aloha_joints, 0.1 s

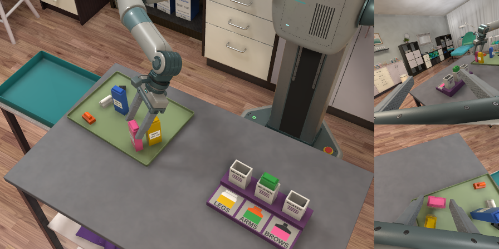R joints 86 49 -91 109 -123 89 93, 679 -331 109, 41 -26 -87, -53 -85 0, 71. L joints -3 33 47 123 -77 74 -43, 488 421 249, 75 -65 -7, -66 -74 -12, 128. Torso joints 682. Base. Camera 1344 289 1243, -53 -33 -78, -53 85 -1
[-0.060, 0.575, 0.818, 2.152, -1.336, 1.293, -0.756, 1.00, 1.497, 0.853, -1.581, 1.904, -2.147, 1.552, 1.626, 0.56, 0.682, 0.000, 0.000, 0.000]

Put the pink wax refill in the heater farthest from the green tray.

[-0.060, 0.576, 0.818, 2.152, -1.336, 1.293, -0.755, 1.00, 1.497, 0.852, -1.580, 1.904, -2.146, 1.553, 1.625, 0.31, 0.682, 0.000, 0.000, 0.000]
